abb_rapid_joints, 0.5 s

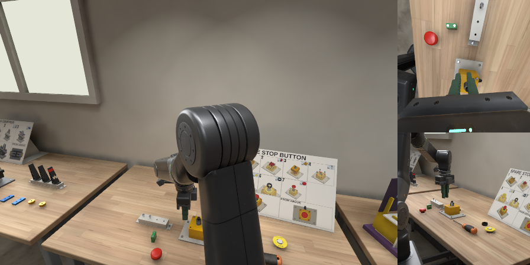R joints -52 29 88 0 63 118, 395 326 104, 0 0 -100, 91 42 0, 14. Torso joints 416. Base. Camera -85 42 639, 85 40 -34, 43 -90 0
MoveAbsJ [-52.2,28.8,88.3,0.0,62.8,117.7], vmax, fine, tool0;
g_MoveTo 13.8;
Set_torso [415.7];
Set_base [0.0,0.0,0.0];

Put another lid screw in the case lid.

MoveAbsJ [-57.6,34.4,79.5,0.3,66.0,67.5], vmax, fine, tool0;
g_MoveTo 16.8;
